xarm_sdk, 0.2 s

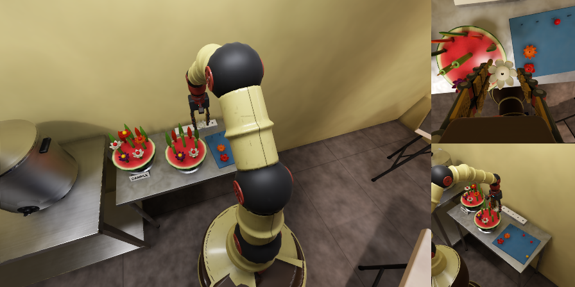R 603 -186 284, 0 -1 -100, -38 -92 1, 53. Camera 37 145 982, 47 -36 -80, -60 -80 0
arm.set_servo_cartesian([603.0, -186.4, 284.4, 179.3, -0.5, -22.5])
arm.set_gripper_position(340)

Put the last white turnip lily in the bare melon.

arm.set_servo_cartesian([620.9, -135.0, 296.8, 180.0, -0.1, -21.4])
arm.set_gripper_position(331)
